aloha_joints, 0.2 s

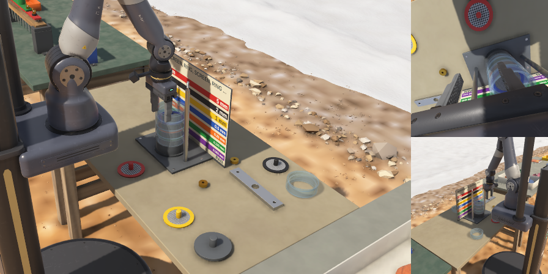R joints 12 26 125 1 28 -14, 327 -57 204, 1 0 -100, -2 100 0, 66. Torso joints 580. Base. Camera -381 -1228 975, 51 67 -53, 81 -58 5
[0.214, 0.458, 2.178, 0.010, 0.496, -0.242, 0.60, 0.580, 0.000, 0.000, 0.000]

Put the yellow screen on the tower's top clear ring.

[0.395, 0.524, 2.200, 0.018, 0.407, -0.438, 0.31, 0.580, 0.000, 0.000, 0.000]
